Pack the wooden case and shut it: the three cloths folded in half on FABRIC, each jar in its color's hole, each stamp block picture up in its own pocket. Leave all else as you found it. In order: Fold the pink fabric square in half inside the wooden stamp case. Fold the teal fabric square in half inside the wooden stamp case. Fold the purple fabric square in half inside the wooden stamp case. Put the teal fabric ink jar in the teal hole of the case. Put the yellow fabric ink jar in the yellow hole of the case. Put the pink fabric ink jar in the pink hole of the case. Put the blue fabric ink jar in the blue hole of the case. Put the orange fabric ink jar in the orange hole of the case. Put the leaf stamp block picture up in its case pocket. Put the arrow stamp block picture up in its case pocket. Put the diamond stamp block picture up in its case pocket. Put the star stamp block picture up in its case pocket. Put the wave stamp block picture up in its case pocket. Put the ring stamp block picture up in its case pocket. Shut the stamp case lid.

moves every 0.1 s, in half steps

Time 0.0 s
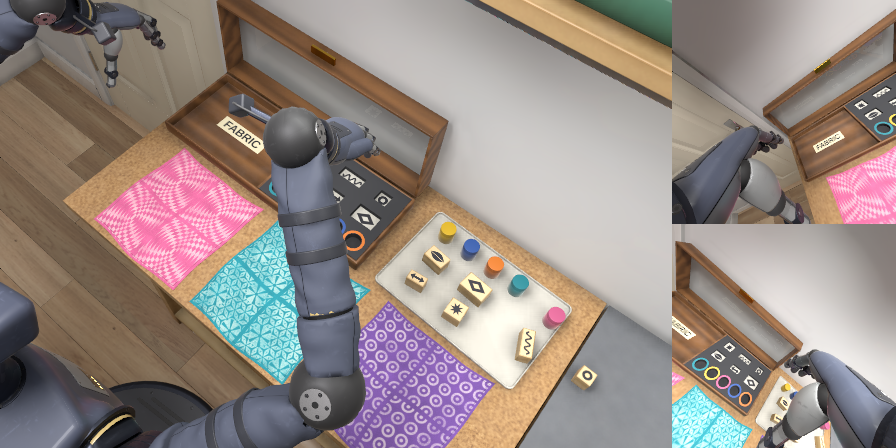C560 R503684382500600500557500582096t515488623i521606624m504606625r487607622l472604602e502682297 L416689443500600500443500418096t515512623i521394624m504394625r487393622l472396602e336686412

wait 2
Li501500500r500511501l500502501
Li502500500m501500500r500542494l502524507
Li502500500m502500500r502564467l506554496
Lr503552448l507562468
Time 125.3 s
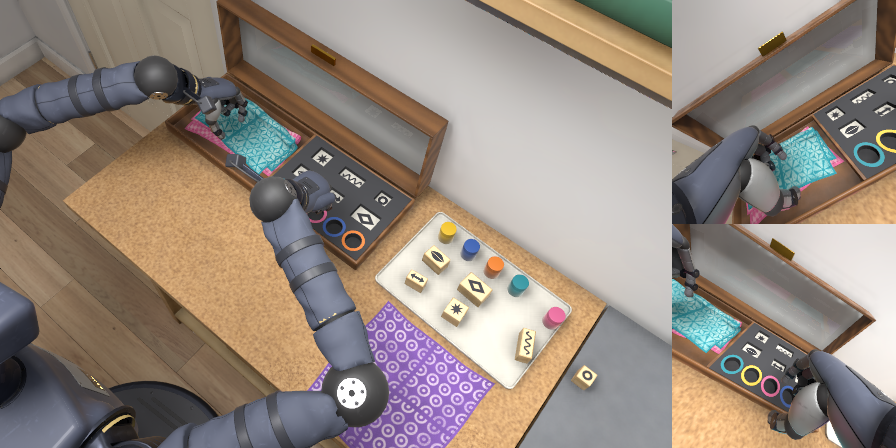C560 R489738399489599509564500577024t515520625i515574625m506544574r490541566l479539560e512707303 L452737448511599491436500423025t515480624i516426625m506456574r490460566l479461560e353709421

R491504527502500499500 L493504520
R489504536t500508500i500491500 L491504527t500490500i500511500
R487502545502500499500t500505499i500495499m500500499l500500499 L487506535t500497499i500503499m500500499r500500499l500500499
R484502555500500497500t500502500i500497500m500499500l501500500 L484506542t500499500i500502500m499500500r500499500l501500500
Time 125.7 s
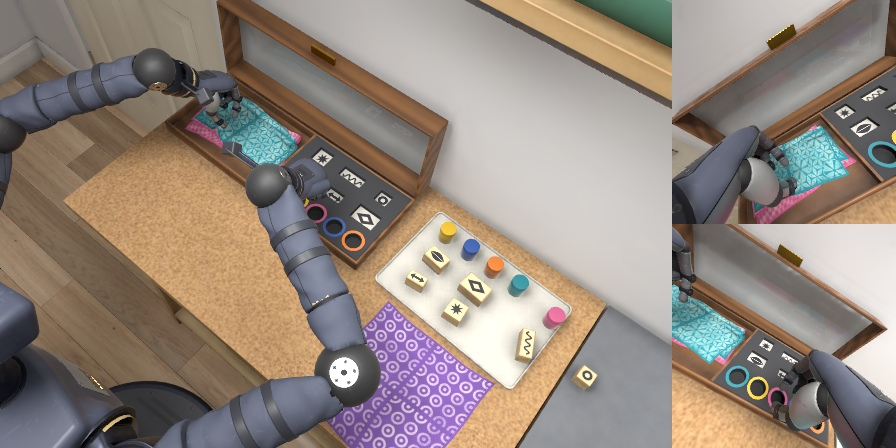C560 R487739408490599510564499577007t515531624i515563625m506544574r490541566l478539559e510707310 L449738454511599491436500423008t515469624i516437625m506456574r490460566l478461559e352710421

R480504563502502496500t500502499i500497499m500499500 L484508548t500499499i500502499
R478506570t501507498i501492498m500500498r500500498l500500498 L482508552501500502500t500494499i500507499m500500498r500500498l500499499
R479506571503500498500t500501500i500499500m500501500r500499500l500501500 L481508555t499500500i500499500m501500500r500501500l500499500
R480506573t500505499i500496499m500501499r500500499l500500499 L482508556t500496499i500502499m500500499r500500499l500500499
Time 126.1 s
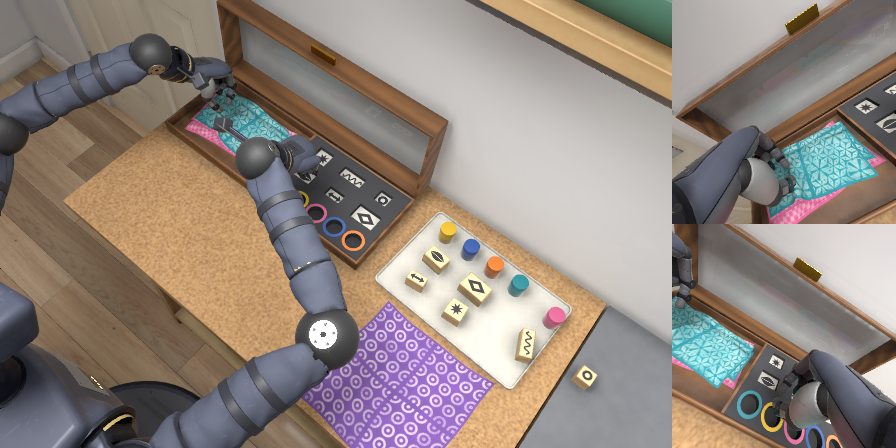C560 R483740423492599511564497576002t516534623i516559624m506544573r490540565l479539559e502707322 L446740465510599492436500423004t515467624i516439624m507456573r490460565l479460559e352712422

R479506571502500496500t499497501i499504501m500500502r500500501l500500501 L481508555t500503501i500496501m500500501r500500501l500500501
R477506573502500496500t500502500i500498500m500500501 L481508555t500498500i500503500l500501500
R477504573505500496500t500497501i500503501 L481508555503500500500t501494498i501507498m500500497r500500498l500500498
R479506571i500502501 L483510553t501489497i501511497r500500497l501500497e512500499
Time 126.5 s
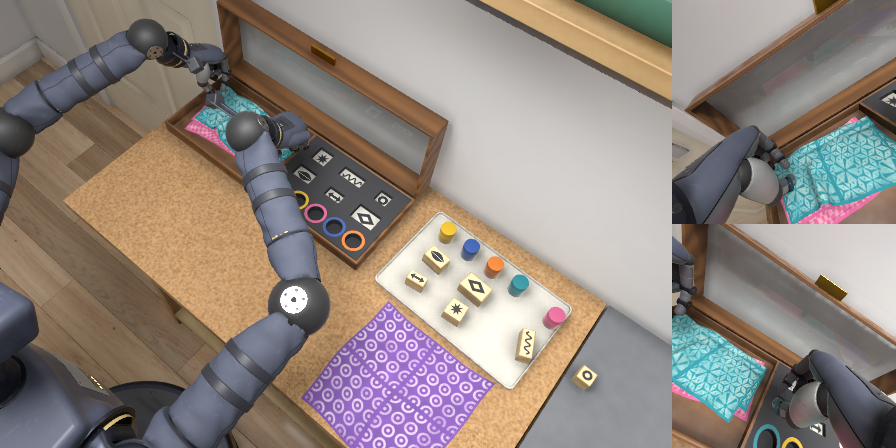C560 R478741436494599512564495576001t515535624i516559625m506544574r490540566l478539559e492707335 L442741476510599492436500423001t515465623i516442624m506456573r490460565l479461559e354714422

R486514564503502498500 L489516548t499503501i499497501m500500501r500500501l500500501
R491520557502502496500 L493522543502500499500t499507502m500500502r500500502l500500502
R496526548503500498500 L498528534
R500530540503500498500 L501530527m500500501
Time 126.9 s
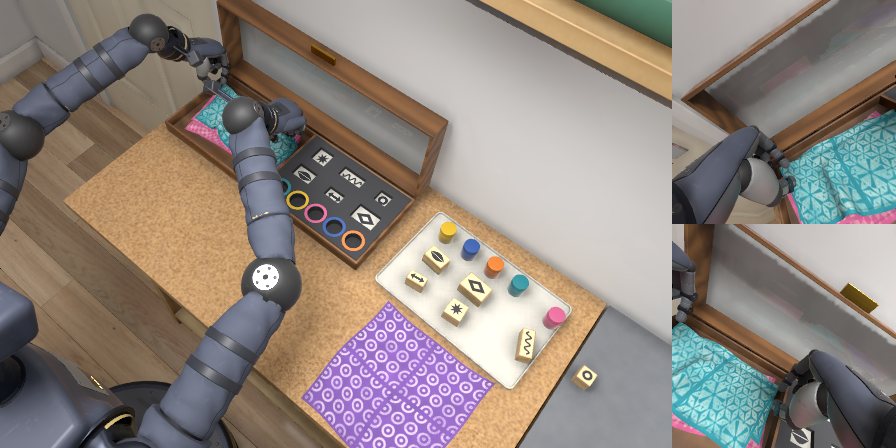C560 R476746450495599513565493576005t515533624i516561626m506544574r490540566l478539559e480710345 L440747486511599493436501423005t515468624i516439625m506456573r490460566l479461559e358716422

R505530534 L504530525
R506528531503500498500 L504530522502500499500
R505528529503500498500 L505528519
R502526526503502498500 L505524519502498499500
